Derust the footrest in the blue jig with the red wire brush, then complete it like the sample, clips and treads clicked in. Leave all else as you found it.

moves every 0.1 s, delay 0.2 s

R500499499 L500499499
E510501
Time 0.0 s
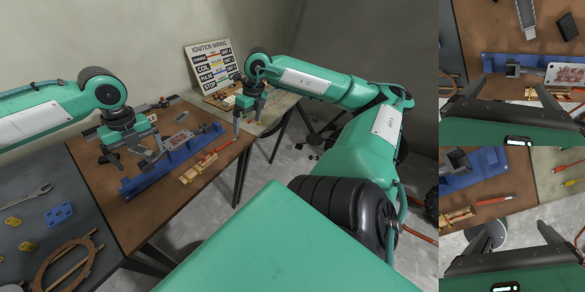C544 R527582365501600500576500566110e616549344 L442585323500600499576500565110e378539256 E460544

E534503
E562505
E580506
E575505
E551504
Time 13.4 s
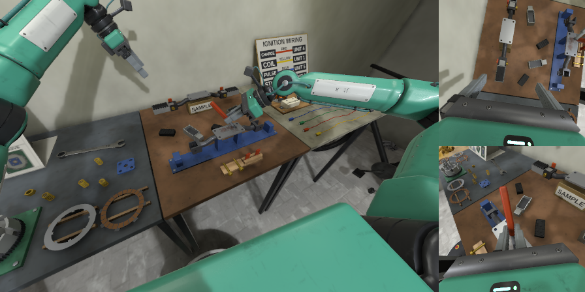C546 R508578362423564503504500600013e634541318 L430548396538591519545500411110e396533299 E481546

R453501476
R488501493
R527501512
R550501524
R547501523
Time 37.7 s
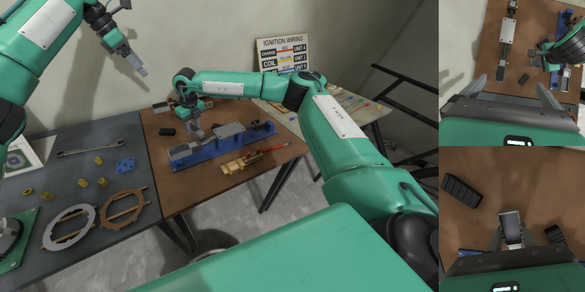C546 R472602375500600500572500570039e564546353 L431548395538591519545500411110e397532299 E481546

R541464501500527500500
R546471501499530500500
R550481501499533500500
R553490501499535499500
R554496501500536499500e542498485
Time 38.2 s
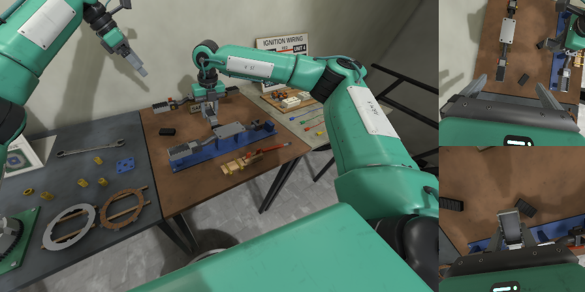C546 R492584377500600500595500531039e583538349 L430548395538591519545500411110e397532299 E481546

R554498501500536500500e544500482
R554498501500536500500e541502481
R554499501499536500500e538505480
R554500501499536500500e537505478
R553501501499536499500
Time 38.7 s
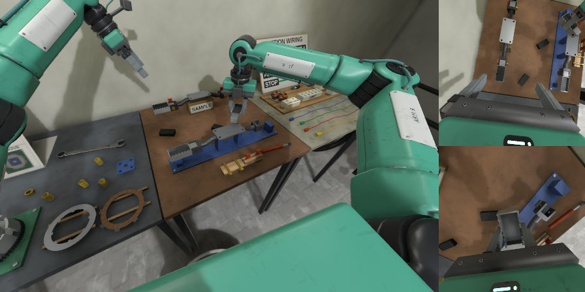C546 R520582378500600500594500467039e606538340 L430548395538591519545500411110e396533299 E481546

R550506501500534499500
R545512501500531500500
R533513500500523500500
R520510499500514500500
R508505499500506499500
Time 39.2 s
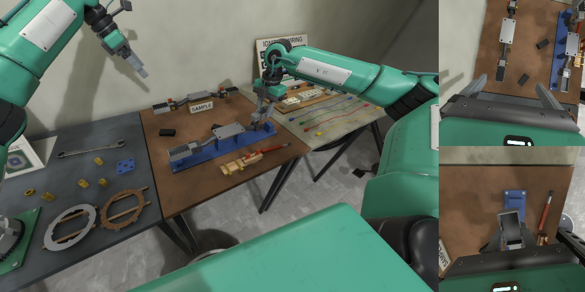C546 R545584380500600499562499421039e625542328 L430549395538591519545500411110e396533299 E481546

R502501499
hold
hold
hold
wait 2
R498498498
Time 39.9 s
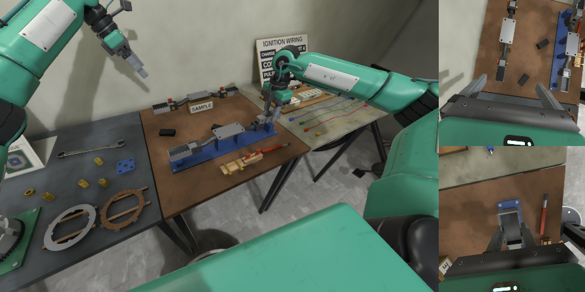C546 R553589380500600498546499411039e628544325 L430549395538591519545500411110e396533299 E481546

hold
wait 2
R501498500
R501499501
R501502501
R500504500
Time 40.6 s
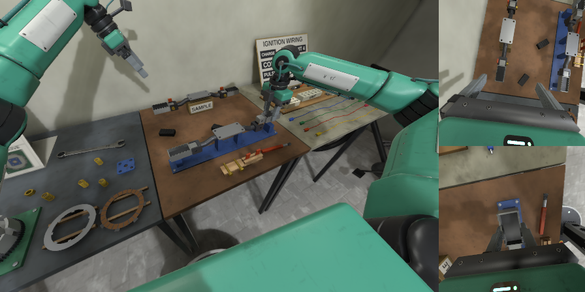C546 R552588380500600498546499411039e628544325 L430549395538591519545500411110e396533299 E481546

R499504500
R498503501
R498507500
R499510498
R499511497
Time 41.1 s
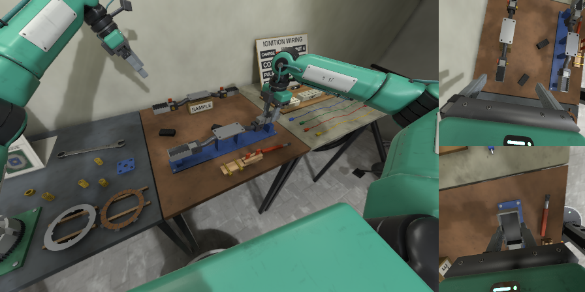C546 R553590381500600498546498411039e628545326 L430549395538591519545500411110e396533299 E481546

R499509497
R498506497
R497504498
hold
hold
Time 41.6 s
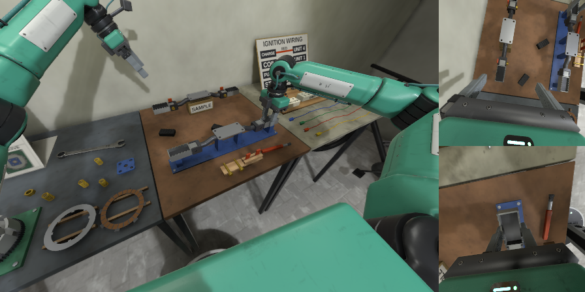C546 R552596380500600499546499411039e628547325 L430549395538591519545500411110e396533299 E481546

hold
R499499498500500500515
hold
hold
R500499499
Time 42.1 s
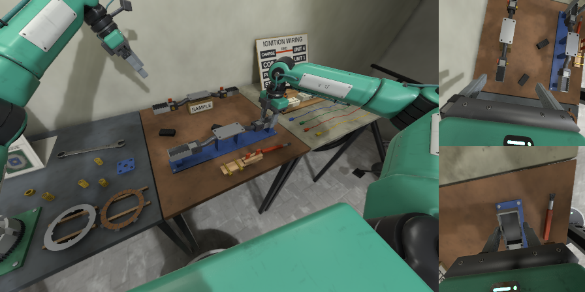C546 R552597380500600499546499411054e628547326 L430549395538591519545500411110e396533299 E481546

R500495499
R500487499e498493501
R498478496500498499500
R494472491501495499500
R487473481501487499480
R479480467501477499500
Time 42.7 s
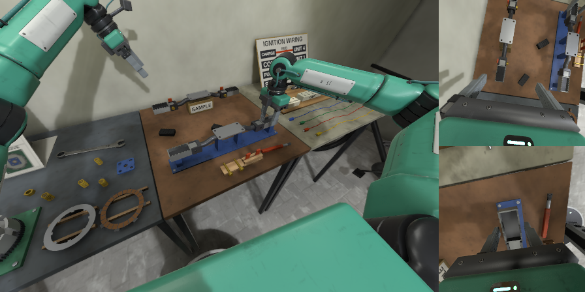C546 R552593380500600499546499411054e628544325 L430549395538591519545500411110e396533299 E481546

R473488457502469499500
R470495453502466499500
R469499452502466499500e491494507
R469501452502466499500
R469505453502466499500
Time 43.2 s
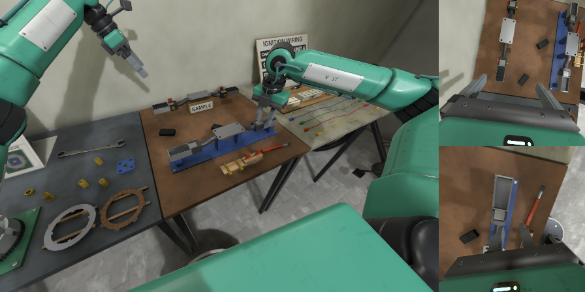C546 R541583363502600502579500439034e626542327 L430548395538591519545500411110e396533299 E481546

R469510453502467499500
R470515454502467500500
R470518455502468500500e478502518
R471520456501469500500e474500519
R472521457501470500500
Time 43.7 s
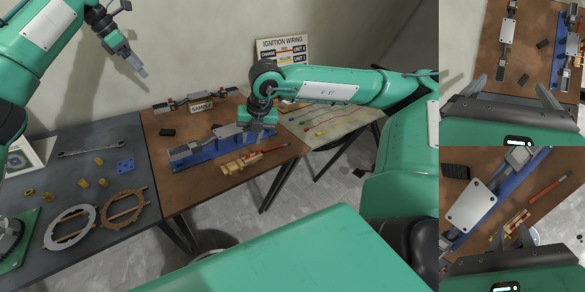C546 R527587342501600507599500489034e619540333 L430548396538591519545500411110e396533299 E481546

R476518464501474501500
R483512474501482501500
R490506484500490501500
hold
R499500498500499500500
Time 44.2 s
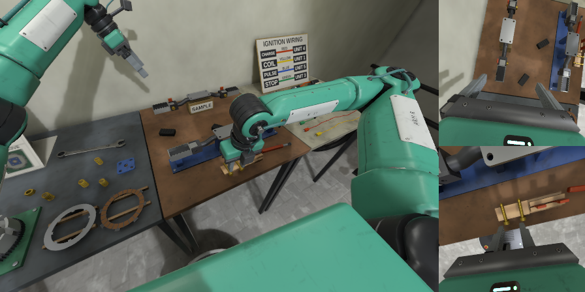C546 R514597321496599509592500540034e605541341 L430548396538591519545500411110e397533299 E481546

hold
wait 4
R500500499
hold
hold
hold
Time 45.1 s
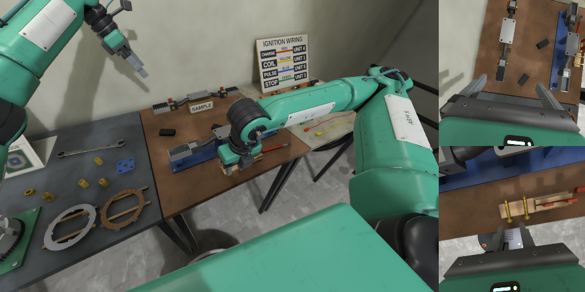C546 R512598319495599509589500545034e604541342 L430548396538591519545500411110e396533299 E481546

R498503500500499500500
R496508501
R495514501500499500500
R496517500500499500500
R498515499
R499511499
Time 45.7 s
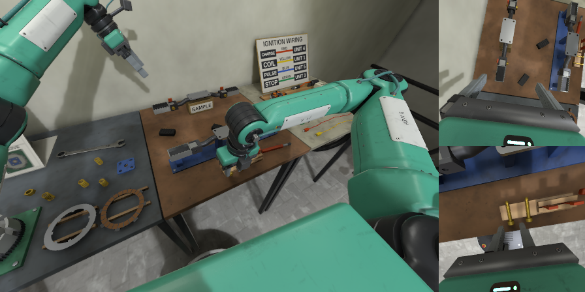C546 R511601319495599509589500546034e603544343 L430548396538591519545500411110e396533299 E481546

R500506499
hold
hold
R500499499501500500466
hold
